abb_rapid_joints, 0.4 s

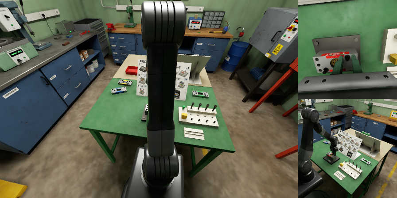R joints -14 31 106 0 43 13, 452 33 946, -1 0 -100, 2 -100 0, 22. Torso joints 493. Base. Camera -88 15 1538, 70 13 -70, 18 -98 0
MoveAbsJ [-14.3,31.2,105.9,0.0,43.3,13.1], vmax, fine, tool0;
g_MoveTo 22.4;
Set_torso [493.4];
Set_base [0.0,0.0,0.0];

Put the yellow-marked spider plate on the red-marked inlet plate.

MoveAbsJ [-14.3,26.7,104.1,0.0,49.5,13.1], vmax, fine, tool0;
Set_base [0.1,0.1,0.0];
